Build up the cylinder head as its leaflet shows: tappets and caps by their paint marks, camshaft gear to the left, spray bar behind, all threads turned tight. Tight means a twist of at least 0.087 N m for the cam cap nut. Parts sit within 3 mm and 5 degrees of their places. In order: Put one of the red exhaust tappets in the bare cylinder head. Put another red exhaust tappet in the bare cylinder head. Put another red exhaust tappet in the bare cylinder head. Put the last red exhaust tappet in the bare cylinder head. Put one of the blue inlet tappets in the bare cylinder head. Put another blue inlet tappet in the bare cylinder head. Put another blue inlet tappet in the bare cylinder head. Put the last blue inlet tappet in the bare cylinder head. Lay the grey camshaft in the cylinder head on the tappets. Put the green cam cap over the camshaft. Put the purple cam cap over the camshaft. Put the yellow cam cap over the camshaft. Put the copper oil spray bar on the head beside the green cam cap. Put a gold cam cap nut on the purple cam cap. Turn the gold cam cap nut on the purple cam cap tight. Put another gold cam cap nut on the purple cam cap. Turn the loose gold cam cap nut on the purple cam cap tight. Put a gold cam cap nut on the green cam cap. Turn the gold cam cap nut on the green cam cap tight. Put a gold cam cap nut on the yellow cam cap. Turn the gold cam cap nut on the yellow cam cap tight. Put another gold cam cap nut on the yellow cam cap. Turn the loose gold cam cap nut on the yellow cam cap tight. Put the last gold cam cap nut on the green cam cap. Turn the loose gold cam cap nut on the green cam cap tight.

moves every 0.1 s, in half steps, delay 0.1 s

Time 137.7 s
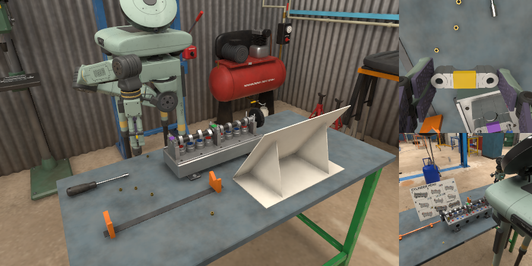C528 R446611458499600499477500597070e383577517

R597494559502494498500e529498458
R597496561502494498500e536498451
R599496561500494500500e545496445
R599496559500492500500e553490445
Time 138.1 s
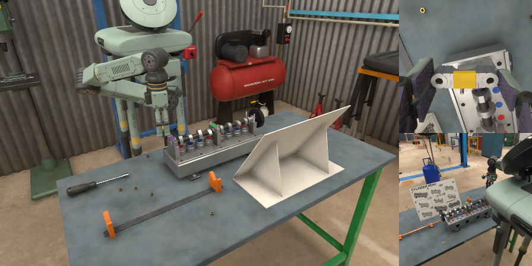C528 R466610471499600500472500596070e389577509

R599496559502492498500
R599496561502494498500e565484447
R597494559502494498500e573488442
R597496559e580480450
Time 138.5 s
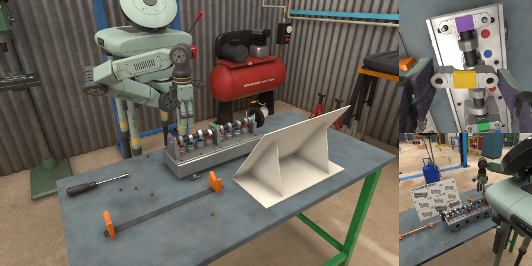C528 R486609483499600500468500595070e401573498

R597496559500496498500e587480455
R597498561500496498500e600492449
R596498557502494498500e608506445
R596498557502494498500e612502457
